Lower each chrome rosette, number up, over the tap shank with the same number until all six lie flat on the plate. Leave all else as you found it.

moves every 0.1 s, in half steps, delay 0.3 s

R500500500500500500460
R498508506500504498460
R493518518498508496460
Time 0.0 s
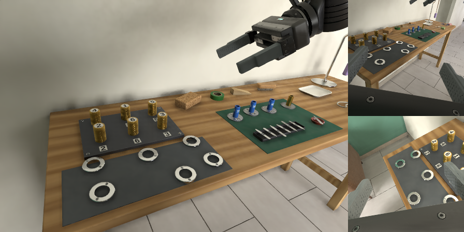C531 R529528353414550488489505599110e652491350 L452539243550507587586512450110e461544134

R488536531496516492468
R484552543497526488500
R482560547497532486500
R482560545495536484500
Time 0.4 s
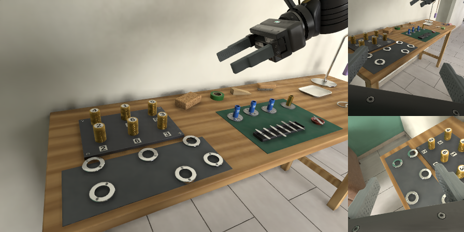C531 R528530355415551491493506600077e651491351 L452539243550507587586512450110e461544134

R486558539495536484500
R488558535495536484500
R488558533495536482500
R488558529495538482500
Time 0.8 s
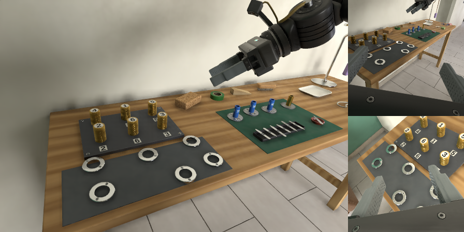C531 R525543365421560508517509598067e643493357 L452539243550507587586511450110e461544134

R491560528495538484500
R491560526495536484500
R493562524495536482500
R493564524497536482500
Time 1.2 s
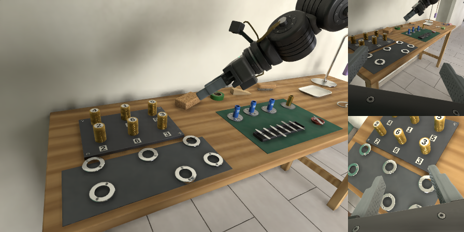C531 R522555372433570525543509590067e631498364 L452539243549507587586511450110e461544134

R493570522497536482500
R495576520495536482500e405564513
R495584516495534484500e415544508
R497586512497528488500e436528503
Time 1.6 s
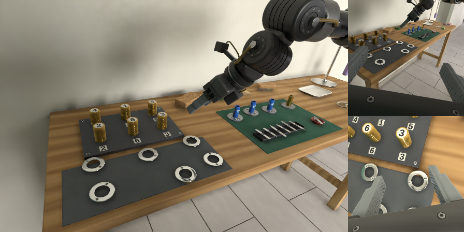C531 R521569377450578537565506576067e615511371 L452539243550507587586511450110e461544134

R500578508498518492500e460516500
R500560504500508496500e480508499
R502534502e494504498
Re500502498
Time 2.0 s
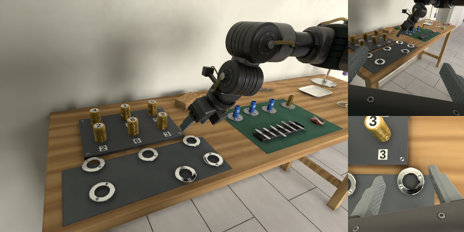C531 R520586380467584543580501559067e599521374 L451539243550507587586511450110e461544134

hold
R500498498500500500500
hold
R500500500
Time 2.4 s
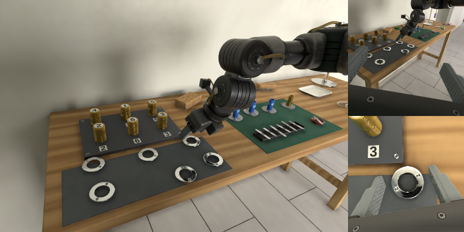C531 R520592380469584544582500558067e596523373 L452539243550507587586511450110e461544134

R500510500
R498524500
R498528498
R498520498
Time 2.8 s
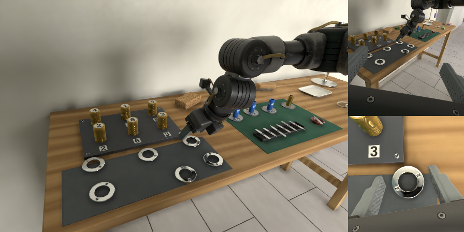C531 R520593380469584544582500558067e596523374 L452539243550507587586511450110e461544134

hold
R500502500
R500500500500500500478
hold
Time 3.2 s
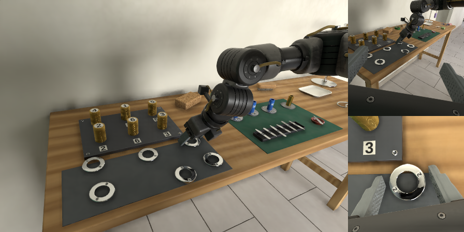C531 R520597380469584544582500558067e596524373 L452539243550507587586511450110e461544134

hold
hold
hold
hold
hold
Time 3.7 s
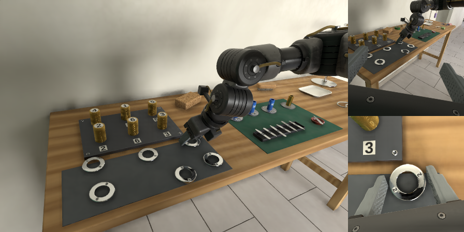C531 R520597380469584544582500558054e596525373 L452539243550507587586511450110e461544134

hold
R496480500
R488460497
R462442496500498500500e462482504
R434436493500494500500e434472501
R408440493500492500500e420464502
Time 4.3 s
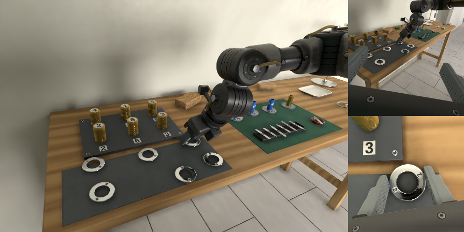C531 R519596380469584544582500558054e596524373 L452539243550507587586511450110e461544134

R396454491500488500500e414464496
R390468490500486500500e412460492
R390476490500486500500e413458488
R390480492502486500500e413472482
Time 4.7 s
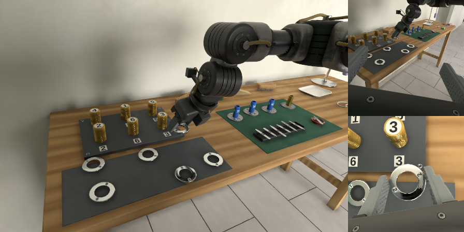C531 R507584379467584543579500561054e584519374 L452539243550507587586512450110e461544134

R388486490502484500500
R386494490500486502500
R388500490500488502500
R396508491500490502500
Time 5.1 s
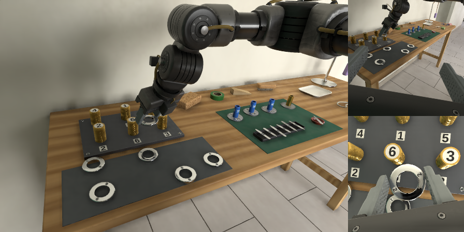C531 R484579378464585539573500569054e565511371 L452539243550507587586512450110e461544134

R410512491500492502500
R436516493
R464518496
R486512499
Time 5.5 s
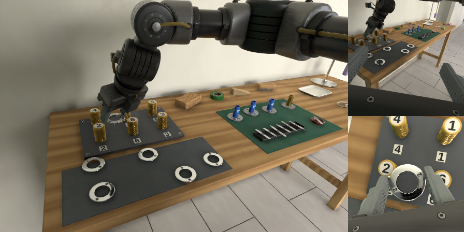C531 R460578376460585535566500575054e547512364 L452539243550507587586511450110e461545134

hold
hold
hold
hold
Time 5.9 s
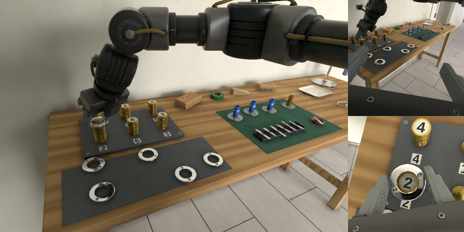C531 R451581375459584535565500576054e539514359 L451539243550507587586511450110e461545134

R502504498
R504506498
R502508498
R500510500
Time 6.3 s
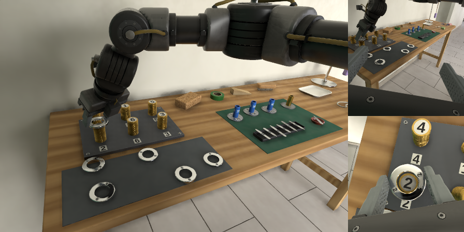C531 R451581375459584535565500576054e539514359 L451539243550507587586511450110e461545134

R500510500
R500508500
hold
hold
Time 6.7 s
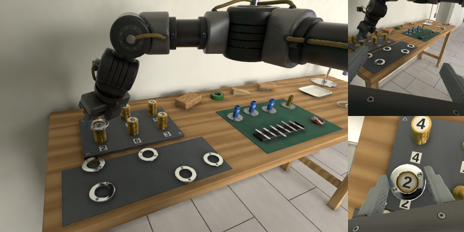C531 R451584375459584535565500576054e540515359 L452539243550507587586511450110e461545134

hold
R500520500
R500538500
R502548500
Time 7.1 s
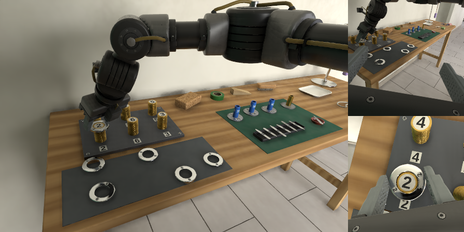C531 R451584375459584535565500576054e540516359 L452539243550507587586511450110e461545134

R500544500
R500532498
R502516498
R500506500
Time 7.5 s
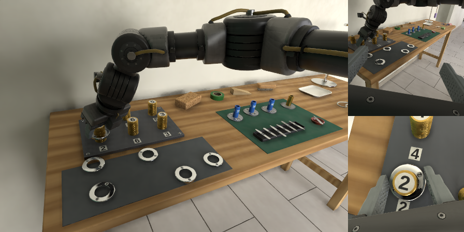C531 R451592375459584535565500576054e539519359 L452539243550507587586511450110e461545134

hold
hold
hold
R502502500500500500513
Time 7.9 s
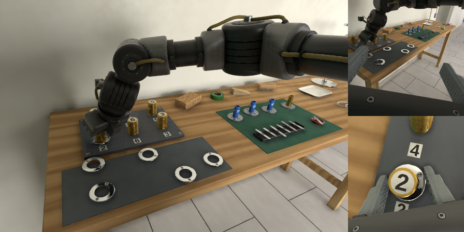C531 R451595375459584535565500576054e539522358 L452539243550507587586512450110e461545134

hold
R500500500
hold
hold
hold
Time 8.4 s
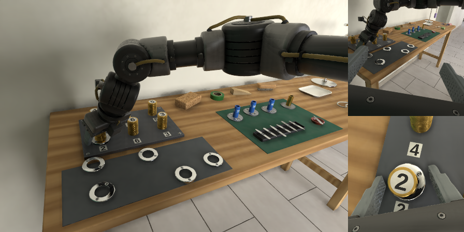C531 R451596375459584535565500576067e539522358 L452539243550507587586511450110e461545134

R506484492
R515468483
R526448465502502500500
R531442445502504502500
R520460425502504502500
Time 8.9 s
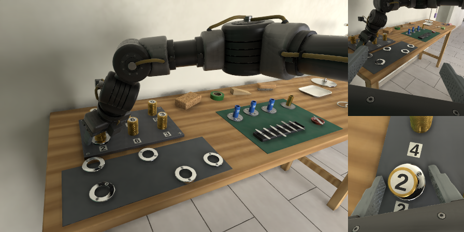C531 R452595375459584535565500576067e540521359 L451539243550507587586511450110e461545134

R504492412504504502500
R490524419504504502500
R485546437502504502500
R490546463
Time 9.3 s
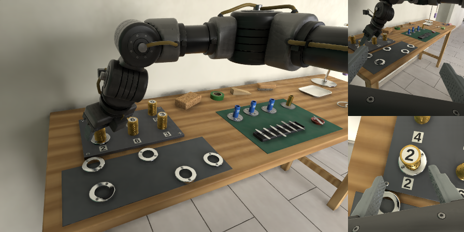C531 R457585364458583537567500575067e542517360 L452539243550507587586512450110e461545135

R495532484
R498516494
hold
hold
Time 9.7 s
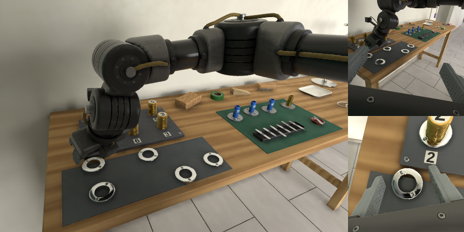C531 R454592351458582539568500573067e534522355 L451539243550507587586511450110e461545134

hold
hold
R500510502
R500518502
R500518502
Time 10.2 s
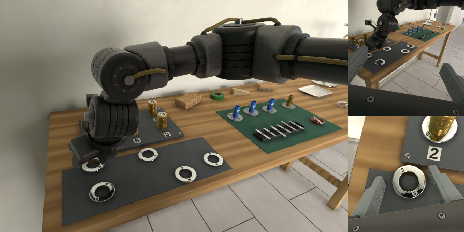C531 R454594350458582539568500573067e534523354 L452539243550507587586511450110e461545135

R500512500
hold
hold
R502500500500500500478
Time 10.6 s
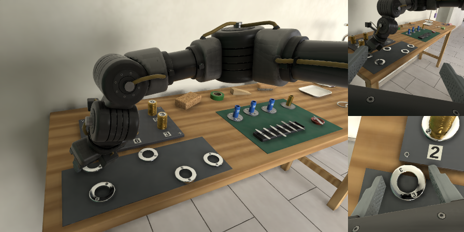C531 R454597350458582539568500573067e534524354 L452539243550507587586511450110e461545134

hold
hold
hold
hold
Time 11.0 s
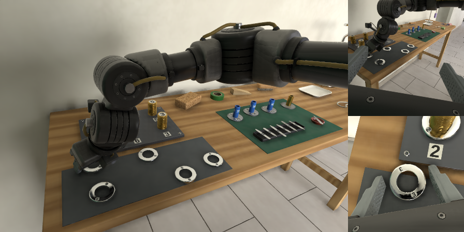C531 R454597350458582539568500573063e534525354 L452539243550507587586511450110e461545134

hold
R500478500
R502452504
R509422510e506444508
R519404519500502500500e511410517
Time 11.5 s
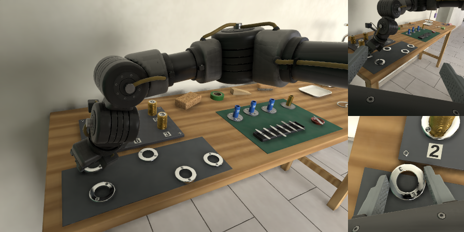C531 R454597350458582539568500573054e534525354 L452539243550507587586511450110e461545134

R530398534500504500500e523394519
R544406548e541396524
R555420561500504498500e561408529
R565436569500506498500e572432532
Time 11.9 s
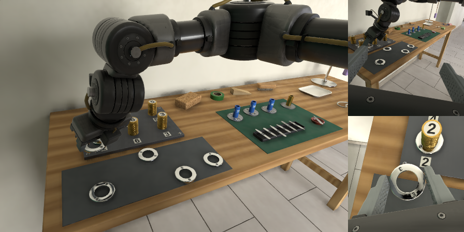C531 R457580353458582540569500573054e536513356 L452539243550507587586512450110e461544134

R572454578500506500500e582462536
R576470582500504500500
R576490584500504500500
R576506584500506500500
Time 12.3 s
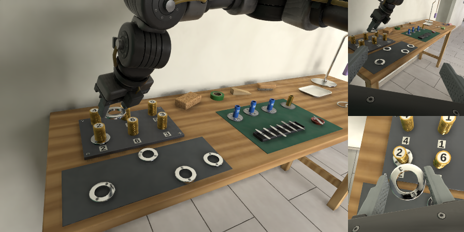C531 R469565366459582541571500570054e547495362 L452539243550507587586511450110e461544134

R572526582
R566546573500504500500
R555564561
R540570544502502500500
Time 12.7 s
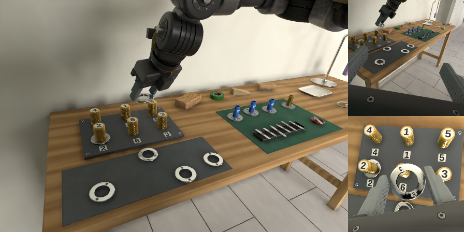C531 R485564384461582542574500568054e567496370 L452539243550507587586511450110e461544134

R525562525
R510544508
R502522500
hold
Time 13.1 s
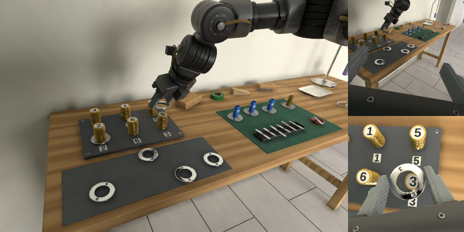C531 R495577395462582543575500566054e580504373 L452539243550507587586511450110e461544134

R500500500
hold
hold
R500502498
R500504498
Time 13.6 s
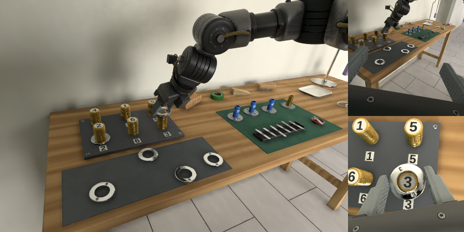C531 R496581396462582543575500566054e581506374 L452539243550507587586511450110e461544134

R500508500
R500510500
R500510500
R500508500
hold
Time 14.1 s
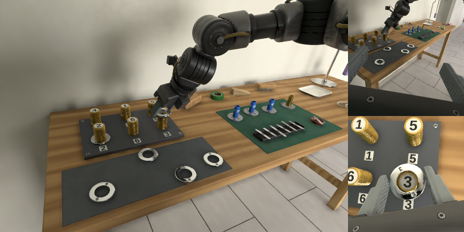C531 R496582396462582543575500566054e581507374 L452539243550507587586511450110e461544134

hold
hold
R500518500
R500538500
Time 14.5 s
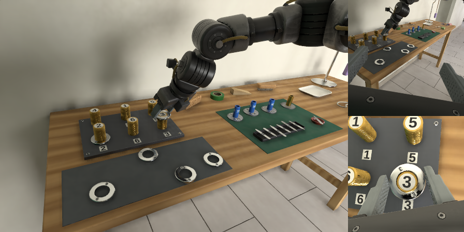C531 R496584396462582543575500567054e581508374 L452539243550507587586511450110e461544134

R500548500
R500544500
R500532500
R500518500
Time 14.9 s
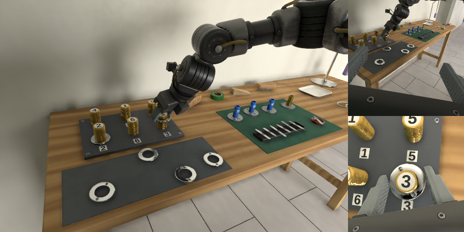C531 R496588396462582544575499566054e580509374 L452539243550507587586512450110e461544134

R500508500
hold
hold
R502500500498500500513
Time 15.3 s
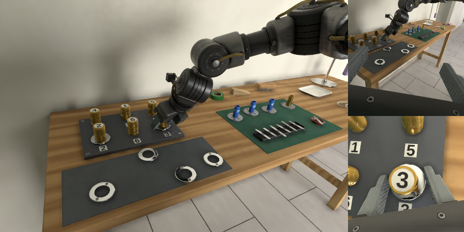C531 R496595396462582543575500566054e579512374 L452539243550507587586511450110e461544134

hold
hold
R500502500
hold
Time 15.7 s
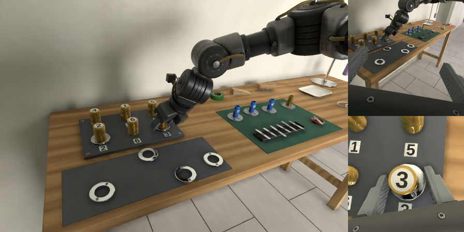C531 R496595396461582543575500567054e579512374 L452539243550507587586511450110e461544134

hold
hold
hold
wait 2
R506490490
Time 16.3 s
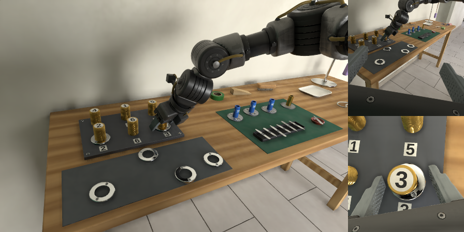C531 R496596396462582543575500566067e579512374 L452539243550507587586511450110e461544134

R513480477
R522472453500498500500
R530472431500496498500
R530476415498494498500e508484500
R533484408496492496500e500484498
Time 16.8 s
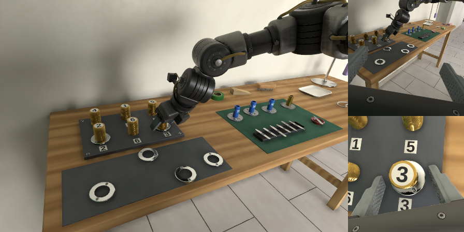C531 R497594394462582543575500566067e581512374 L451539243550507587586511450110e461544134

R531492405496490496500e490490499
R531500401496488496500e480494499
R531506399496488496500
R527508403496490496500
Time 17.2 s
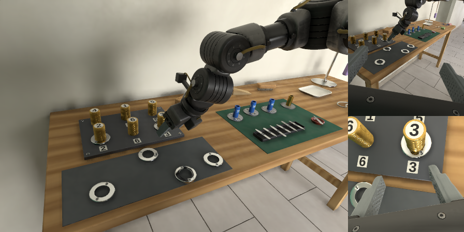C531 R504589377461583540572500570067e583509374 L452539243550507587586512450110e461544134

R524514415
R522520427498496496500e431492484
R515522451e443490485
R507518472e463494488
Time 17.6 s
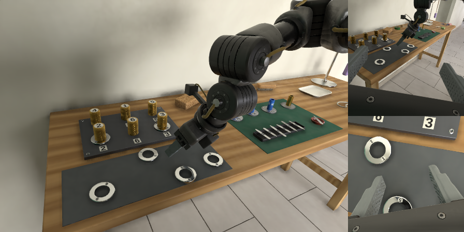C531 R510589357459584535566500575067e577508373 L452539243550507587586511450110e461544135

R505512488e482500495
R502506496e494500498
Re500498498
Le500504500
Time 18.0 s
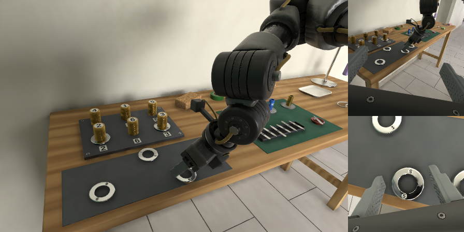C531 R513593346460585534565500576067e566507371 L451539243550507587586511450110e461544134

hold
hold
hold
hold
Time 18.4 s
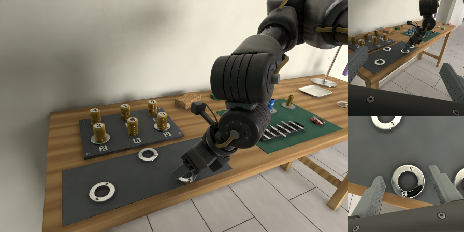C531 R513594345460585534565500576067e565507371 L452539243550507587586511450110e461544134

R500510500
R500518502
R500518502
R498510500
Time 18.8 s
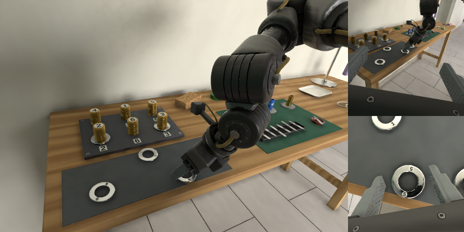C531 R513594345460585534565500576067e565507371 L452539243550507587586512450110e461544134

hold
hold
R500500500500500500478
hold
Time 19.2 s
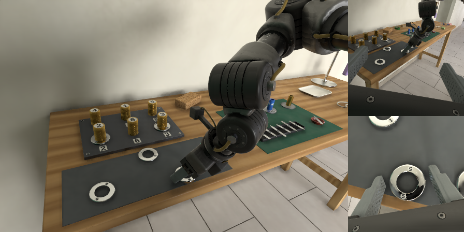C531 R513597345460585534565500576067e565509371 L452539243550507587586511450110e461544135

hold
hold
hold
hold
hold
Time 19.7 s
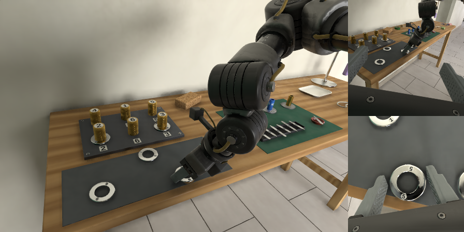C531 R513597345460585534565500576054e565510371 L452539243550507587586511450110e461544135

hold
R498486506
R493470518
R484458543
R477454567500502500500e561478513
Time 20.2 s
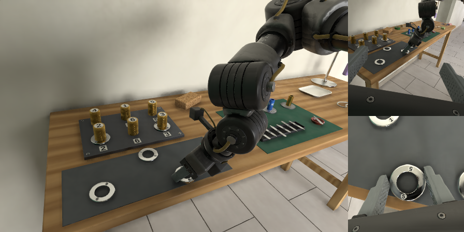C531 R513597345461585534565500576054e565510371 L452539243550507587586511450110e461544135

R470456587500504502500e564478511
R465462592500506502500e552484507
R463468594500508500500
R461470596500508500500
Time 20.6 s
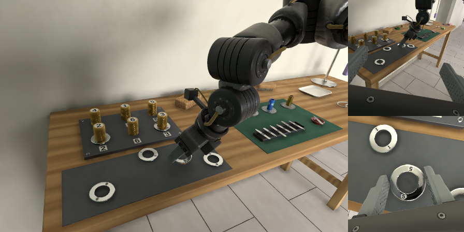C531 R509588356461585534565500576054e573506373 L452539243550507587586511450110e461544134

R463474598502508500500
R463478598502508502500
R463482598502508502500
R463484600500508500500
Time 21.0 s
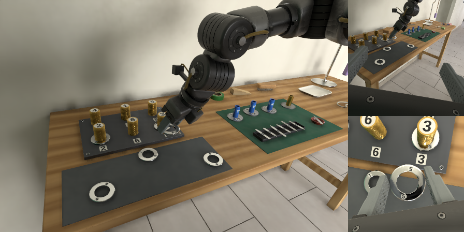C531 R501582376463586536569500572054e580503373 L452539243550507587586511450110e461545134

R463488596500508500500
R461492596502506500500
R463500590502506502500e450498491
R470508577
